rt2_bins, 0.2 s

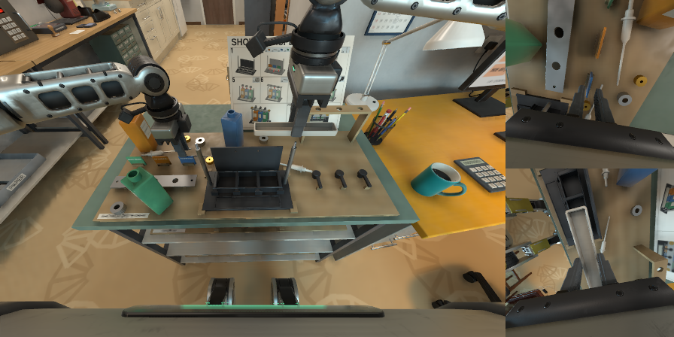R 398 -87 217, 0 0 -100, 100 -1 0, 29. L 465 207 73, 0 0 -100, 100 3 0, 18. Base. Head 0 52. Camera 115 0 434, 62 0 -79, 0 -100 0

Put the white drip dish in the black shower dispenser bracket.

0 105 154 123 127 127 132 215 128 128 128 128 128 128 213 128 128 128 128 128
